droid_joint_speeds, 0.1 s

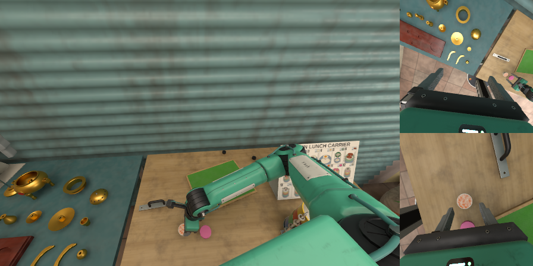R joints 57 36 -101 120 -134 65 20, 375 -55 76, 7 24 -97, 96 -29 0, 62. L joints -27 131 26 100 125 -77 25, 548 405 501, 0 0 -100, 0 -100 0, 110. Torso joints 786. Base. Head -20 40. Camera 136 -27 787, 72 -26 -65, -34 -94 0

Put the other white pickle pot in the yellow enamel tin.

[-0.08, -0.08, -0.02, -0.13, -0.07, -0.05, -0.01, 0.44, 0.00, 0.00, 0.00, 0.00, 0.00, 0.00, 0.00, 0.00, 0.000, 0.000, 0.000, 0.00, 0.00, 0.00]
